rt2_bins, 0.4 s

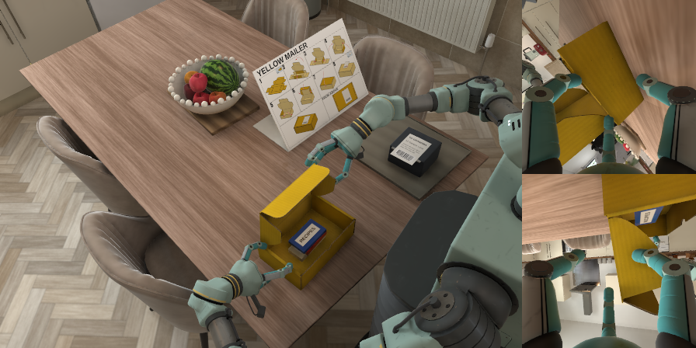R 520 -132 167, 33 82 -46, -67 55 50, 79, tips 0 -48 147, 41 22 146, -42 24 147. L 484 140 63, -8 -86 -51, 5 51 -86, 88, tips 0 52 146, 45 -26 147, -45 -26 146. Base. Camera 59 575 1127, 46 -47 -75, -78 -61 -9

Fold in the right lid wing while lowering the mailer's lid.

0 114 145 131 112 101 170 106 128 128 128 130 129 128 128 128 128 128 128 128 128 128 128 124 128 128 128 128 128 128 128 128 128 128 128 128
